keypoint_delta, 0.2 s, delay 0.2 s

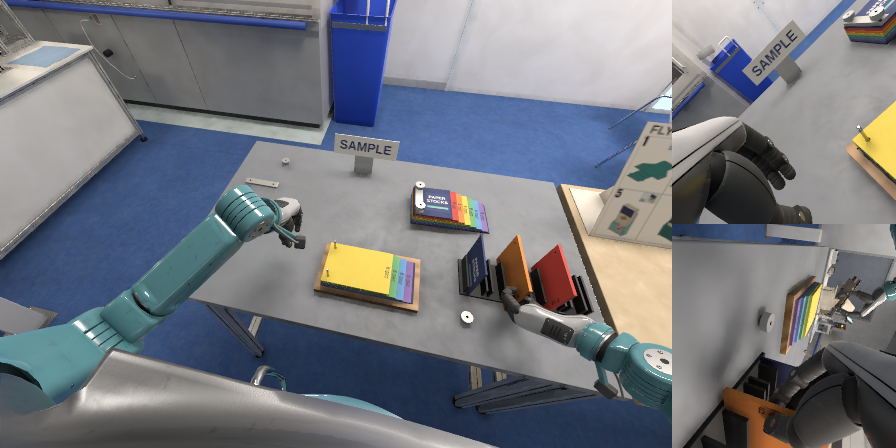R 393 571 241, 18 56 81, -98 0 21, 0, tips 16 39 124, 23 54 125, 4 55 125. L -103 526 373, 0 100 0, -22 0 -98, 29, tips 15 -25 125, 21 -69 125, 4 -69 126. Base. Camera 637, 0 79 61, 100 0 0

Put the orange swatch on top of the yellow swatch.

R500450500496501501505501499t503526488i497484493m501492496 L500500500499500496501500504t500501499i500500500m500500500 B500500500
